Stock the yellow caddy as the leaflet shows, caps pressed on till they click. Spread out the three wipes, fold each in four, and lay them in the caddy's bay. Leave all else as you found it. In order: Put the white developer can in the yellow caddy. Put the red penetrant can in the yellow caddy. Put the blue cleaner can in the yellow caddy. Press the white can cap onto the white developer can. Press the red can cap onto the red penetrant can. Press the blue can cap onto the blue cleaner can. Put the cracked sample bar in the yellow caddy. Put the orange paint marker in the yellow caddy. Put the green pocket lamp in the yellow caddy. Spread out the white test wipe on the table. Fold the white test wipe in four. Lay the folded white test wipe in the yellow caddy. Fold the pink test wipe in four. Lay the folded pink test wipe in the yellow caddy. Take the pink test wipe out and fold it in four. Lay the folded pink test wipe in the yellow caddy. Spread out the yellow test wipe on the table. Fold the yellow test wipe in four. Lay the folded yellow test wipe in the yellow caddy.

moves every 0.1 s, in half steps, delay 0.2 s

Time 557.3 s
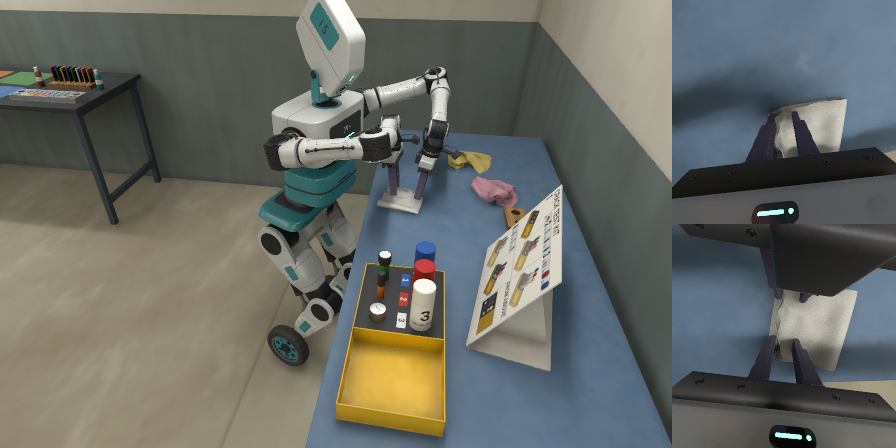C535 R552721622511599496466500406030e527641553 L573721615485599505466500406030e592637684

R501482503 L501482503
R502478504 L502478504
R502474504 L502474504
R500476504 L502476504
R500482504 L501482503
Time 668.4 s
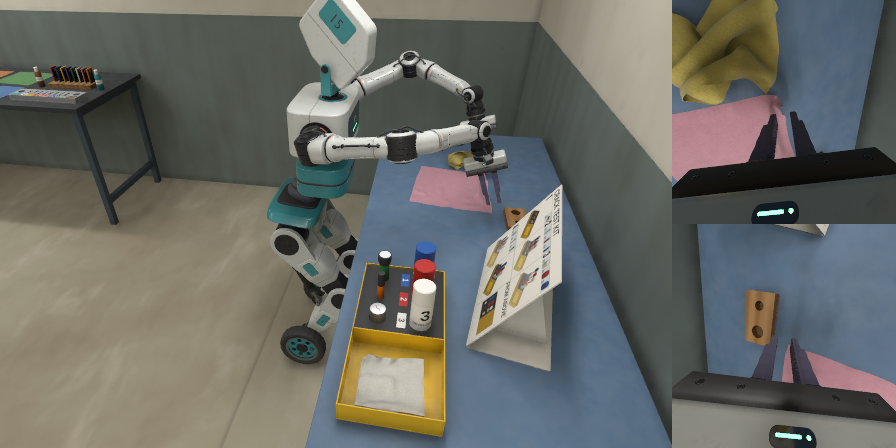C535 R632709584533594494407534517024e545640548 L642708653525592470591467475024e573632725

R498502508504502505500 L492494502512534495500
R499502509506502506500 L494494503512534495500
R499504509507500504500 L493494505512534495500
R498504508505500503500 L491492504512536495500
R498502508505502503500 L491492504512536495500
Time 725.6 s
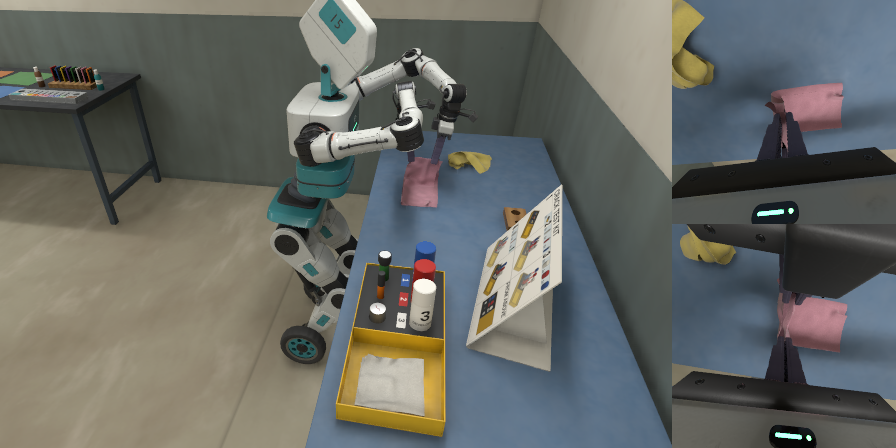C535 R568698642516599502484505401002e551637566 L589698637485599508483505402010e573625703

R509528544497498501500 L508528542497498501500
R509530544496500500500 L509528544497498501500
R509530544 L509530544496498500500e498510547
R510528543498498499500 L507530543e495508544
R507528539 L507528539497500501500e498512536
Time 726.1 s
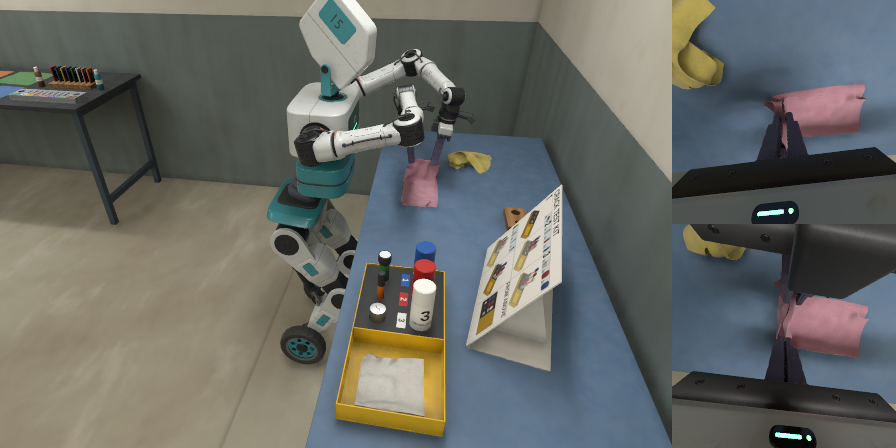C535 R571706653515599498484501401002e554640579 L591706649485599504485502401010e573628715

R506528534500498500500 L507526532
R506526529 L506526529
R504524525500500500500 L505524526
R503524523 L505524524
R505524524 L506524522500498500500
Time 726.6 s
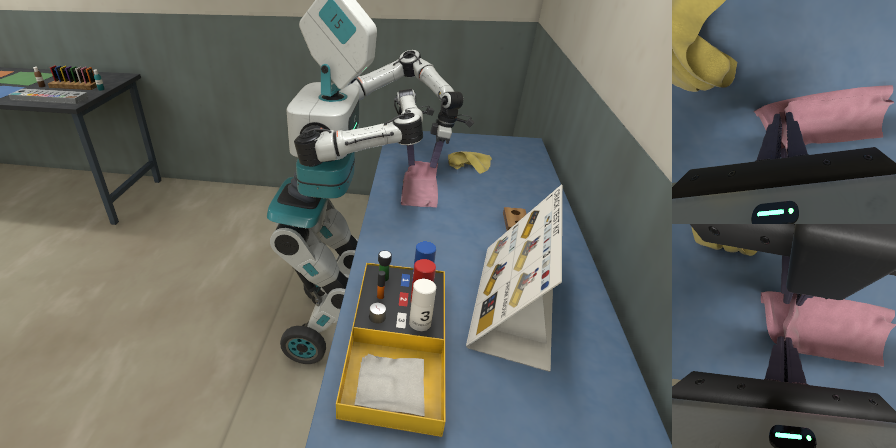C535 R572713662515599498485500401002e555644589 L592713658484599503485500401010e573631723

R505522524 L504524521
R504522521 L503522523
R505522519500498500500 L504520521
R503518518 L504518516
R502512513 L503512511
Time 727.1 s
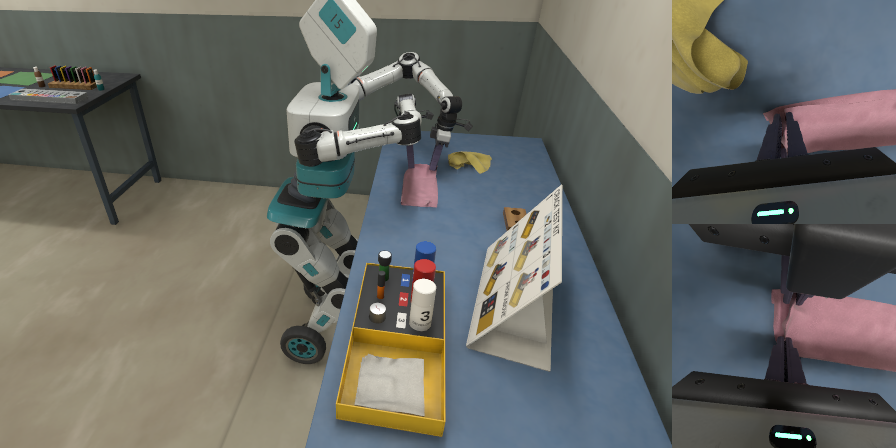C535 R574719668515599498486500401002e555648595 L594719664484599502486500401010e572634728

R501506505 L500506507
hold
R500502500 L500502500
hold
R500500500
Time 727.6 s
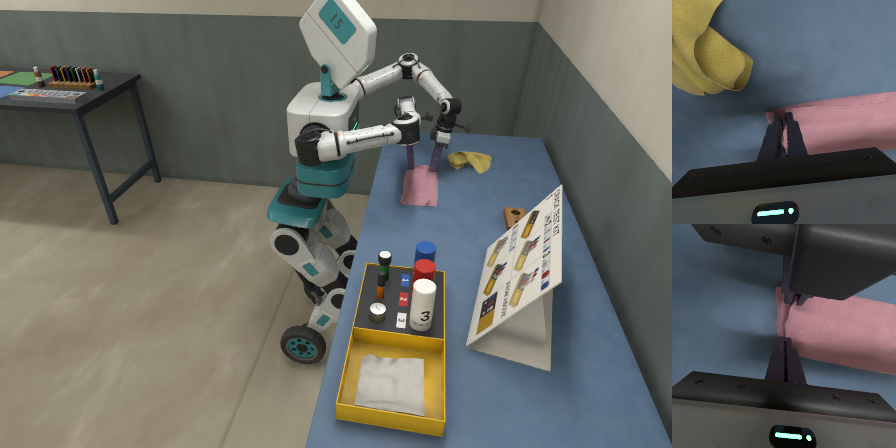C535 R574721670515599498486500401002e554649597 L594721666484599502486500401010e572635729

R500500500500500500520 L500500500500500500512
hold
R500500500
hold
hold
hold
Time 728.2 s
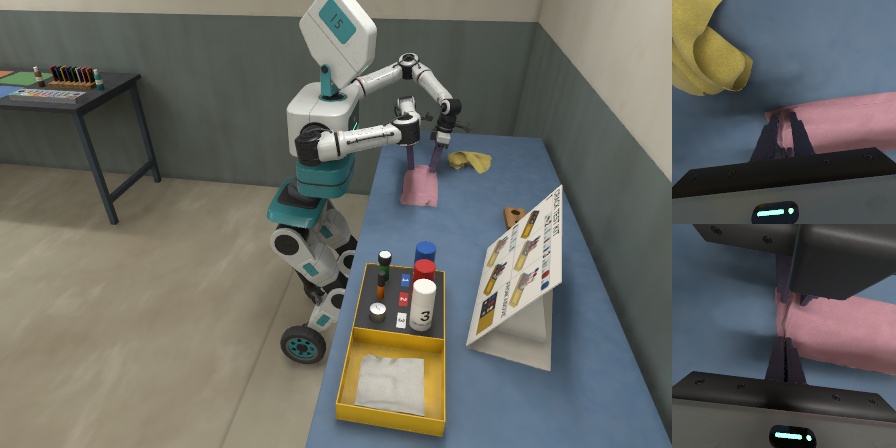C535 R574721670515599498486500401020e554649597 L594721666484599502486500401022e572635729

R500500500500500500512 L500500500500500500512
hold
hold
hold
R500492500 L500492500
R500482500 L500482500
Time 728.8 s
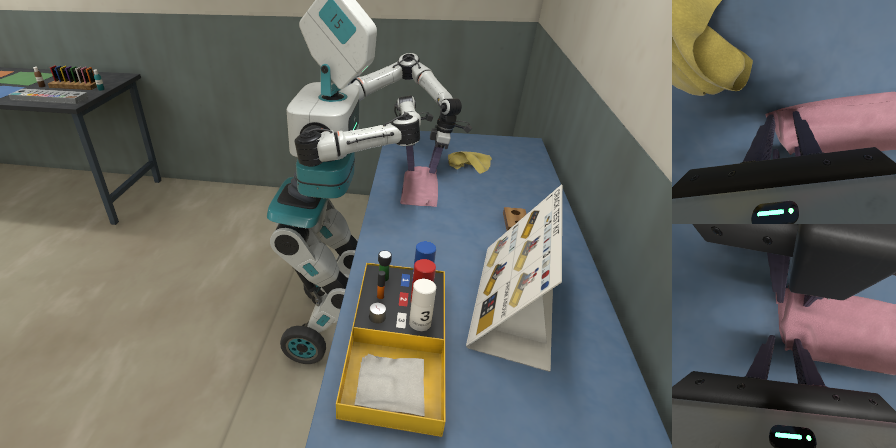C535 R574721670515599498486500401034e554649597 L594721666484599502486500401034e572635729

R500470500 L500470500
R500462500 L500462500
R500460500 L500458500
R500462500 L500462500
R500472500 L500472500
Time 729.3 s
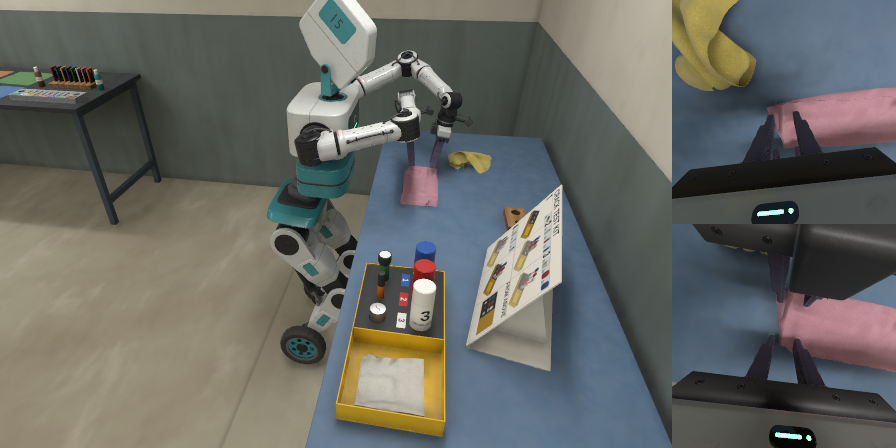C535 R574713670515599498486500401034e554645597 L594713666485599502486500401034e571632730

R500484500 L500484500
L500494500
R500498500
hold
hold
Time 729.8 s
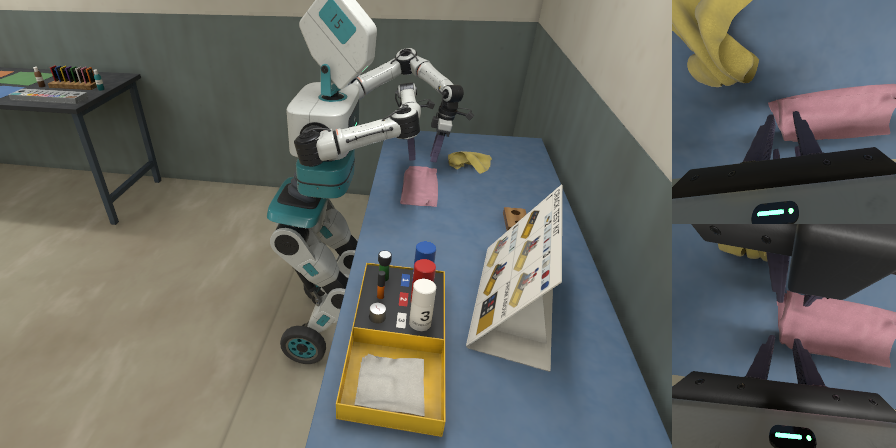C535 R574709670515599498486500401034e553642597 L594709666484599502486500401034e570631730

R498500487500500500506 L500500500500500500503
R496500475
R493498457
R488498442
R485498431 L502500501
R483498425
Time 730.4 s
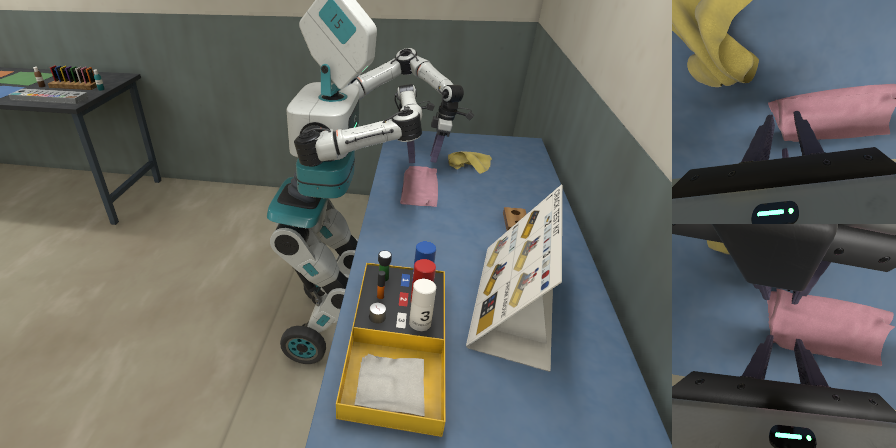C535 R572708661516599498486500401040e554642587 L594709666484599502486500401037e570631730

R483498423
R483498423
R484498424 L502500501
R487498427499504502500
R489498436501510503500
